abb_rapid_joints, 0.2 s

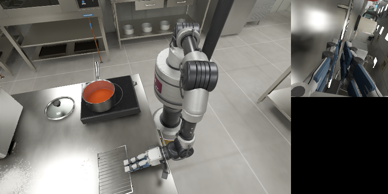R joints -72 77 88 -103 69 -105, 425 449 892, 96 0 -29, 29 0 96, 12. Torso joints 145. Camera 397 643 1604, -15 -62 -77, -97 24 0
MoveAbsJ [-71.7,77.1,87.8,-103.1,69.3,-105.3], vmax, fine, tool0;
g_MoveTo 12.5;
Set_torso [145.0];

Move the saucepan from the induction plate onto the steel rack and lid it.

MoveAbsJ [-70.5,73.7,90.0,-101.3,61.3,-107.8], vmax, fine, tool0;
g_MoveTo 28.0;
